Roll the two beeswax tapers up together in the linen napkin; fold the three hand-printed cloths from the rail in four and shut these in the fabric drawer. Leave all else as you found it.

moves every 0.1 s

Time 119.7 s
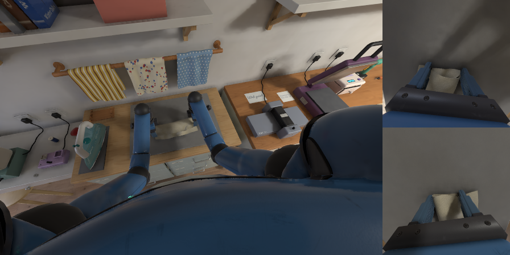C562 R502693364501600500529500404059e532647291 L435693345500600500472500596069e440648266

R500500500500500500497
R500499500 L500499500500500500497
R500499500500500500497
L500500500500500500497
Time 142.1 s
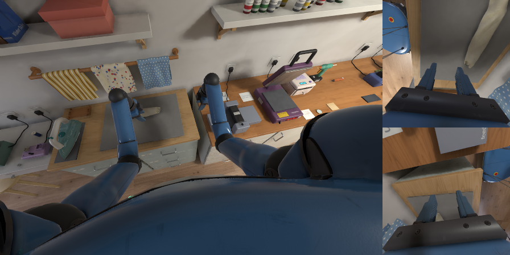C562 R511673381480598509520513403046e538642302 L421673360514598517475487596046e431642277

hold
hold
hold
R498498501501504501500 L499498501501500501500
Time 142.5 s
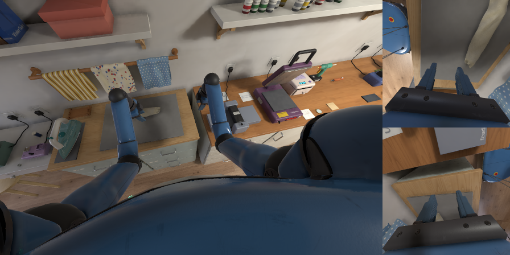C562 R511672381480598509520513403046e537642302 L421672360514598517475487596046e430642277

R498495502501508501500 L500495501503500502500
R498493502501512502500 L501493501504500502500
R497492503502515503500 L501491501505499503500
R496492504503517503500 L501490502506499503500
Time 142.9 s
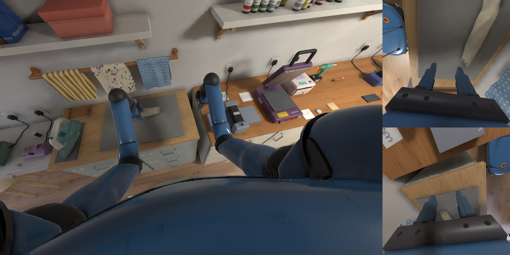C562 R510670382479597514505515401046e537643301 L421670360511597521475482595046e431643275

R495490505503518503500 L500490503506500503500
R495490505502518503500 L499490504506500504500
R494491506502518503500 L500490505506499504500
R494491506503518503500 L501490506506499503500
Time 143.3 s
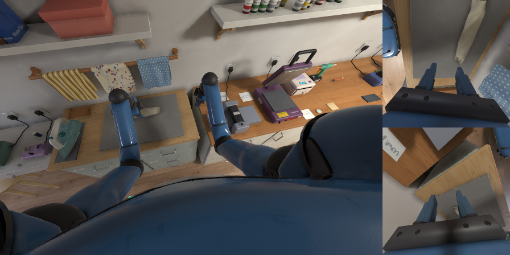C562 R507666385480595525474519405046e536643300 L421665362505595532475470592046e433644273

R495490506503518503500 L500490506507499503500
R495491506503518503500 L500490505507500504500
R494490506503518503500 L500491505506500504500
R494490506502518503500 L500490506506499504500
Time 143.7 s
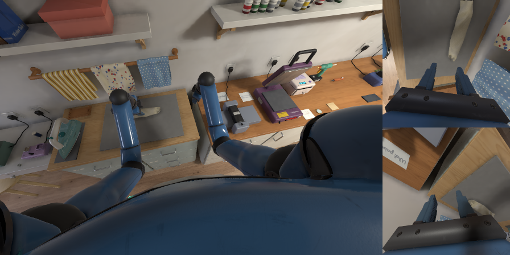C562 R505662387484593533451521416046e534643299 L421661365500592540477461589046e434645272

R493491507502518503500 L500490507506499503500
R493491507503518504500 L500491508506500503500
R493490507503517505500 L500491508506500504500
R492490507503515508500 L500491507507499504500
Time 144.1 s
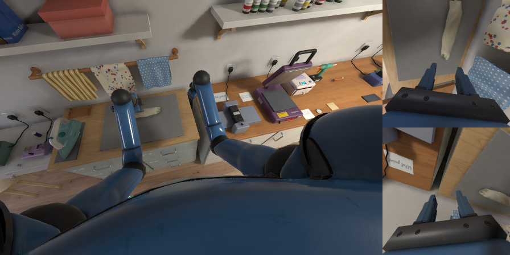C562 R502658390489591540428521434046e531642300 L421657368495587548478452585046e435646271

R491490507503514511500 L500490507507499504500
R491489507503514512500 L500491507506499503500
R490488508503514512500 L500491508506499503500
R489489509504514512500 L500491508506500504500
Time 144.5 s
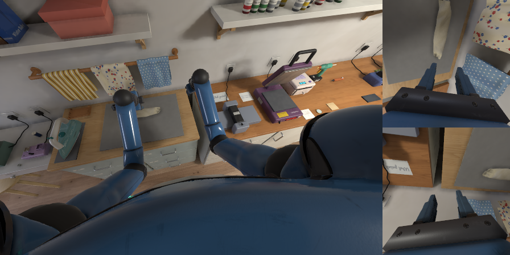C562 R497653395484586548411508455046e530642301 L421653372489581557480442579046e436646270

R489489509504513512500 L500491508506500504500
R489489509503513512500 L500491509507500502500
R489488509503514512500 L501491509507501501500
R489488509504514512500 L501491510506502500500
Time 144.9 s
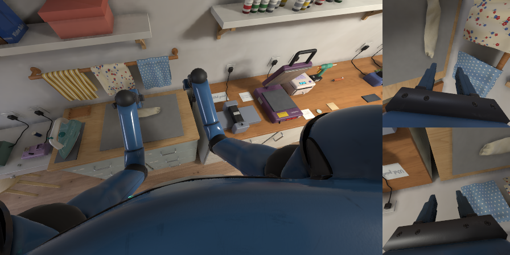C562 R492648399480580557403492476046e529641301 L421649376486575565483433573046e437647270

R488488510504514512500 L501491511506502500500
R488489511503514512500 L500492513506502500500
R488489511503513512500 L500492514507503500500
R488490511504513512500 L500492514507503500500
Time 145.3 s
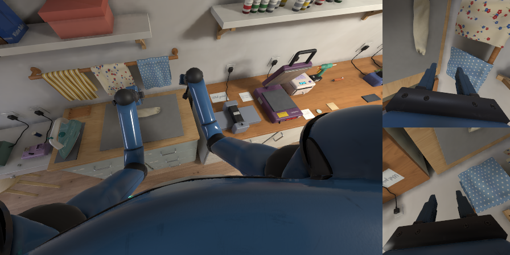C562 R487643404478573565403475496046e527640302 L421645382489568573486427566046e437646271

R488491511504514512500 L500492515506502500500
R488491511503514512500 L500491516506502500500
R488491512503514512500 L500491517506502500500
R487492512504513513500 L499492518506502500500
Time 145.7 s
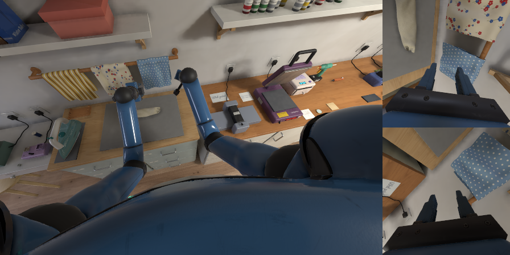C562 R481639409481565573411457515046e524639303 L421641389491561579488421560046e436645274

R487493512504512514500 L499492519507502500500
R486493513503510515500 L500492520507502500500
R485493513503508516500 L500492520506502500500
R485493514503508516500 L499492521506502500500
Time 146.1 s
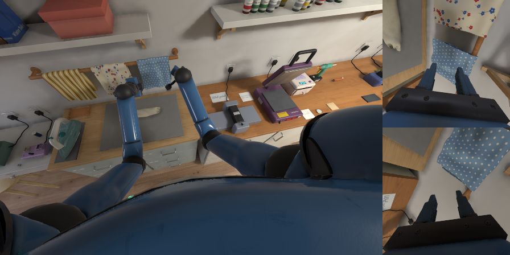C562 R475636415479557580427437525046e521637304 L421638398494553584489415552046e435642277

R485493514503508516500 L499492522507503500500
R484493515503508517500 L499492522507503500500
R483494516503508517500 L499492522506502500500
R483494516503508516500 L498493523506502500500
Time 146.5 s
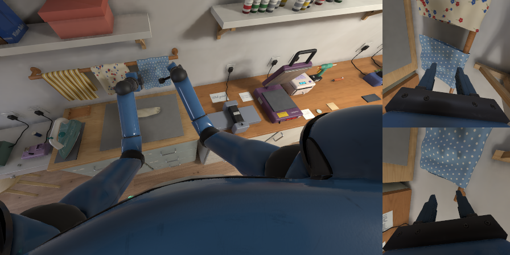C562 R468633422476547585449420531046e518634307 L420635408497545589491411544046e434639283

R483494517503508516500 L498492524506502500500
R483495517503508517500 L499492524506502500500
R483495517503508517500 L499493524506502500500
R484496516503508515500 L499494522506502500500
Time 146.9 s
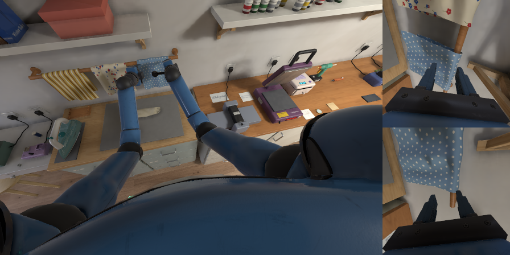C562 R461631429476539589472409532046e514629311 L420632418500537593492407537046e432634289

R486496513502506512500 L499494519505502500500
R490497510502504509500 L499496514504501500500
R494498507502503507500 L499497509503501500500
R497499502 L500498504
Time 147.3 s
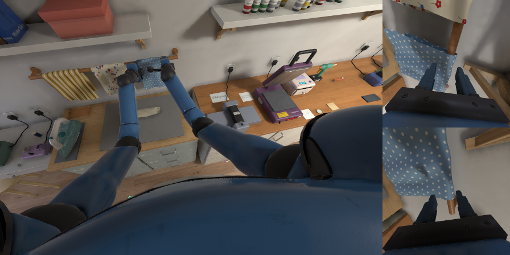C562 R455630435478531592492405530046e510625314 L419630426502530595493405530046e431630293

R499498500500501501500
hold
hold
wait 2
R501500500
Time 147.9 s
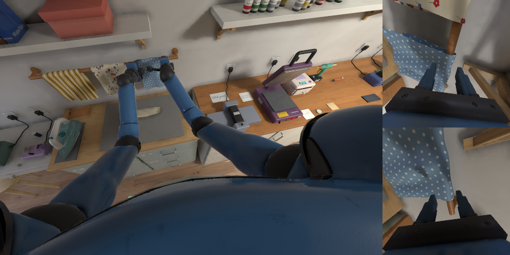C562 R455630435478531593493405530046e510624314 L419630427503530595493405530046e431630294

R502500500
hold
hold
hold
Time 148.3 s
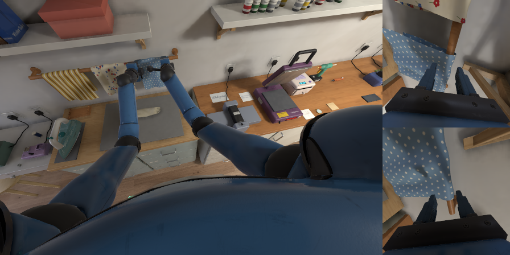C562 R455630435478531593493405530046e510624314 L419630427503530595493405530046e431630294

R500500503 L500500503
R499500507 L500500507
R499501511 L500500511
R499502513 L500501514500500499500
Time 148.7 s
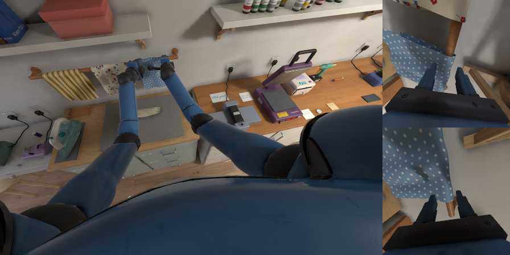C562 R455630439478531593493405530046e509622316 L419630431503530595493405530046e431627296

R498502514 L499503514
R498503514 L497503514
R497504513 L496503513
R497504512 L497503512
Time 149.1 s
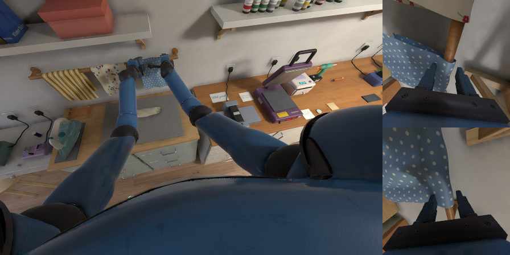C562 R453632445478531593493405530046e508614321 L418632437503530595492405530046e430621301

R497502508 L498503509
R498501505 L499502505
L499501502
hold
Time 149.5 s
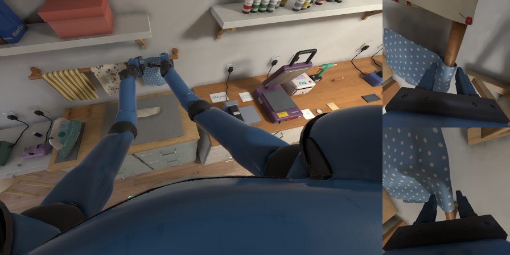C562 R453633447478531593493405530046e506609324 L417633439503530595492405530046e429618304

hold
hold
hold
R500500500
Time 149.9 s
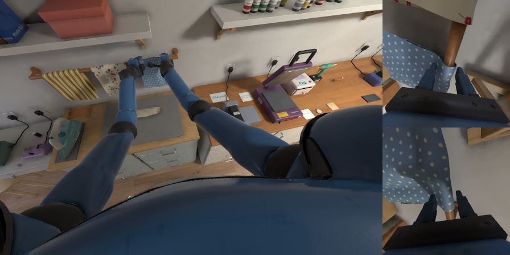C562 R453633447478531593493405530046e506610324 L417633439503530595492405530046e429617304

hold
L501499499
hold
hold
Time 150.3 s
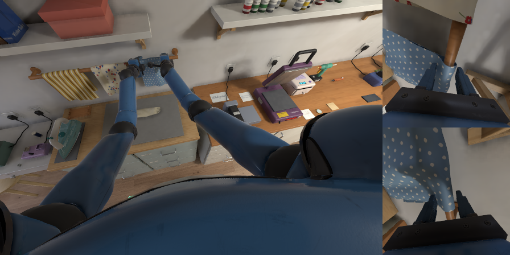C562 R453633447478531593493405530046e506609324 L417633439503530595492405530046e429618304

hold
hold
hold
hold
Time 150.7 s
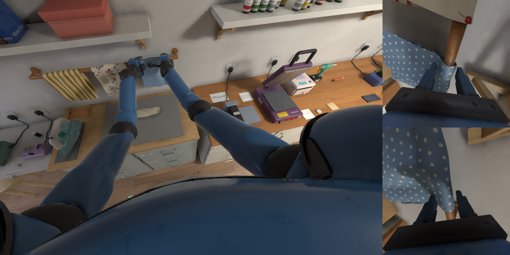C562 R453633447478531593493405530046e506609324 L417633439503530595492405530046e429618304

hold
hold
hold
hold
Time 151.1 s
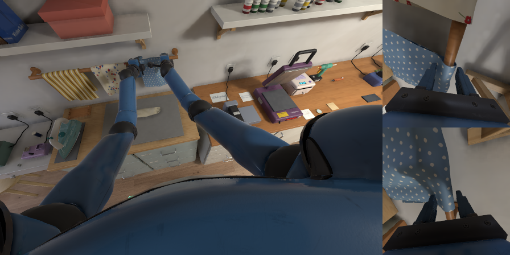C562 R453633447478531593493405530046e506609324 L417633439503530595492405530046e429618304

hold
hold
hold
hold
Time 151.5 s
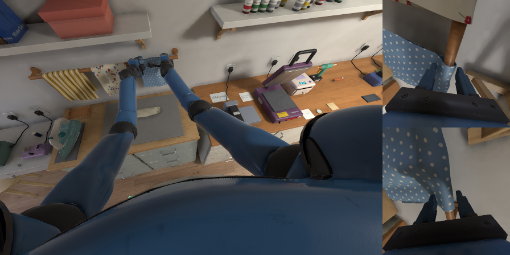C562 R453633447478531593493405530046e506609324 L417633439503530595492405530046e429618304

hold
hold
hold
hold
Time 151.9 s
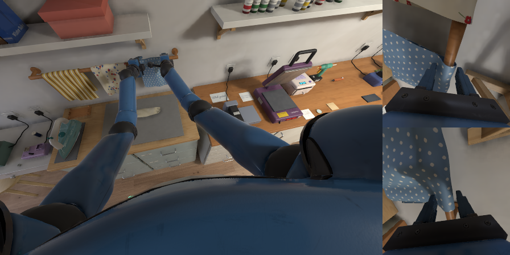C562 R453633447478531593493405530046e506609324 L417633439503530595492405530046e429618304

hold
hold
hold
R500500500500500500497 L500500500500500500497
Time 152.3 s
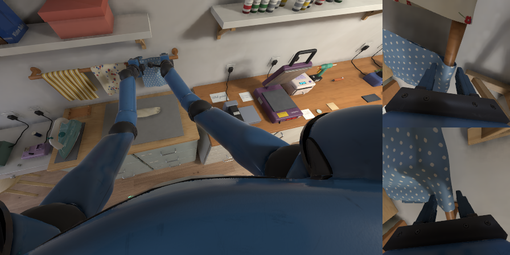C562 R453633447478531593493405530046e506609324 L417633439503530595492405530046e429618304

hold
R501499499500500500496 L500499500500500500496
hold
R500500500
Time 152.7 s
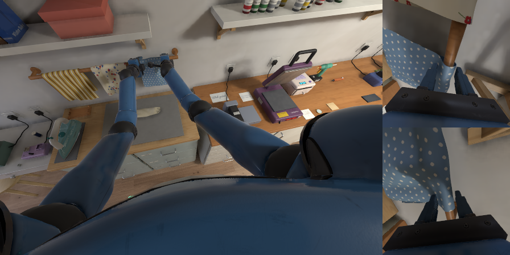C562 R453633447478531593493405530042e506610324 L417633439503530595492405530042e429618304

R500500500500500500497 L501500499500500500497
hold
R500499499500500500497 L500499500500500500497
L500499500
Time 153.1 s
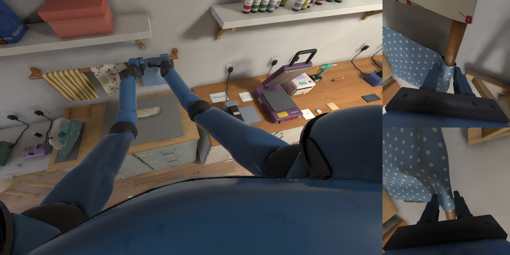C562 R453633447478531593493405530036e506610324 L418633439503530595492405530036e429618304

R500500500500500500497 L500499500500500500497
hold
R500499500500500500497 L500499499500500500497
L500500499
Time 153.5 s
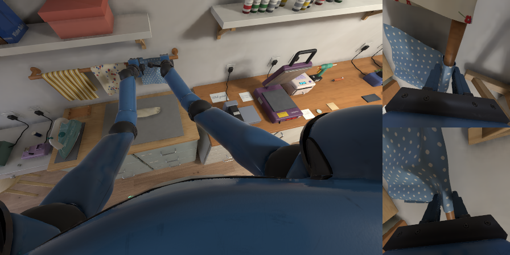C562 R453633447478531592493405530030e506609324 L418633439503530595492405530031e429618304

R500499499500500500497 L500500500500500500497
L500499500
R500499500500500500497 L500499499500500500497
hold
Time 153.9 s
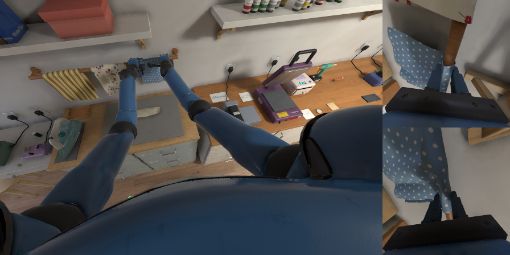C562 R453633447478531592493405530025e506609324 L417633439503530595492405531026e429618304

R500500500500500500497 L500500500500500500497
hold
hold
hold
